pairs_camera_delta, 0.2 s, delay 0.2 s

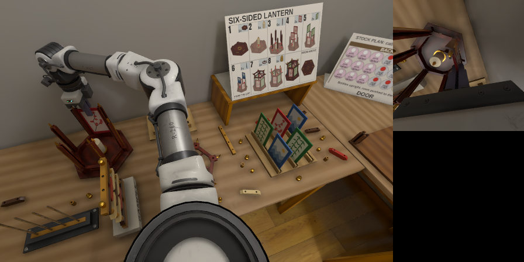R -410 -73 701, 0 62 79, -12 -78 61, 3. Base. Head 0 52. Camera 680, 0 -62 -79

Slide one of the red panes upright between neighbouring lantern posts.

position x=+0 y=+1 z=+1 rotation rx=+0.0 ry=+0.1 rz=-0.1 grip=+27 | base forward=+0 left=+0 turn_left=+0.0 | head pan=-0.1 tilt=-0.1
